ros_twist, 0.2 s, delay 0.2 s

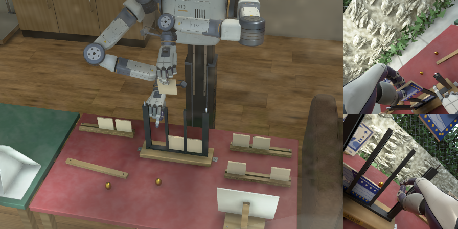R 449 -97 130, 50 0 -87, 87 0 50, 0, tips 33 78 95, 28 110 122, 5 41 64, -10 37 59, -22 37 54. L 474 -42 384, 0 10 -99, -100 0 0, 3, tips 16 -39 125, 24 -57 125, 7 -57 126, -10 -43 56, -22 -42 51. Base. Camera 1880 337 1419, -74 -19 -64, -22 97 -4

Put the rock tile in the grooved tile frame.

right_twist: {linear: {x: 0.000, y: 0.000, z: 0.000}, angular: {x: 0.00, y: 0.00, z: 0.00}}
right_gripper: {position: 0.000}
right_thumb: {thumb_x: 0.000, thumb_y: 0.000, thumb_z: 0.000}
right_index: {index_x: 0.000, index_y: 0.000, index_z: 0.000}
right_middle: {middle_x: 0.000, middle_y: 0.000, middle_z: 0.000}
right_ring: {ring_x: 0.000, ring_y: 0.000, ring_z: 0.000}
right_little: {little_x: 0.000, little_y: 0.000, little_z: 0.000}
left_twist: {linear: {x: 0.054, y: -0.036, z: -0.113}, angular: {x: 0.05, y: -0.01, z: 0.01}}
left_gripper: {position: 0.000}
left_thumb: {thumb_x: 0.000, thumb_y: 0.000, thumb_z: 0.000}
left_index: {index_x: 0.000, index_y: 0.000, index_z: 0.000}
left_middle: {middle_x: 0.000, middle_y: 0.000, middle_z: 0.000}
left_ring: {ring_x: 0.000, ring_y: 0.000, ring_z: 0.000}
left_little: {little_x: 0.000, little_y: 0.000, little_z: 0.000}
cmd_vel: {linear: {x: 0.000, y: 0.000}, angular: {z: 0.00}}
